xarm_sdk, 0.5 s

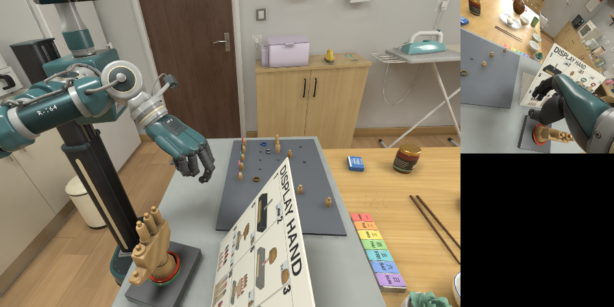R 414 -434 202, 2 1 -100, 87 -49 1, 26, tips 15 26 125, 24 68 126, 6 67 125, -10 40 66, -21 39 60. Base. Camera 498 -838 513, -1 83 -55, 100 -5 -9
arm.set_servo_cartesian([414.4, -433.6, 202.4, 179.2, -0.9, 60.5])
arm.set_gripper_position(233)
arm.move_thumb(14.8, 26.2, 124.9)
arm.move_index(23.5, 67.6, 125.8)
arm.move_middle(6.0, 67.4, 125.1)
arm.move_ring(-10.0, 40.3, 65.9)
arm.move_little(-21.4, 39.0, 59.7)
base.move(0.0, 0.0, 0.0)

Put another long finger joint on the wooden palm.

arm.set_servo_cartesian([490.3, -334.4, 176.0, 179.1, -1.0, 60.6])
arm.move_thumb(15.0, 26.4, 124.9)
arm.move_index(23.5, 67.6, 125.7)
arm.move_middle(6.0, 67.2, 125.9)
arm.move_ring(-10.2, 40.4, 65.8)
arm.move_little(-20.7, 39.1, 59.3)
base.move(-0.1, 0.2, 0.0)
